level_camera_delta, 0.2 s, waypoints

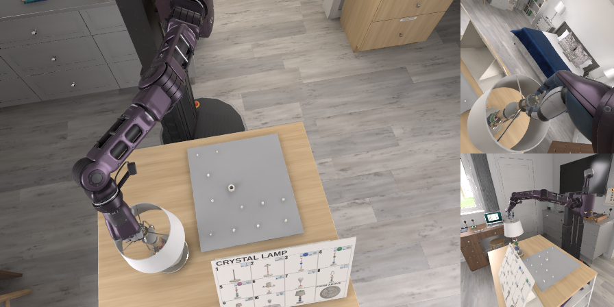R -253 832 185, 1 100 1, 49 0 -87, 13, tips 13 21 105, 13 57 105, 5 37 62, -8 34 55, -18 33 50. Base. Camera 1248, -3 91 42, 100 3 0

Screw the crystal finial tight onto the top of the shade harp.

R502499500500540501487t501518495i502485495m500500498r500500498l501500499 B500500500
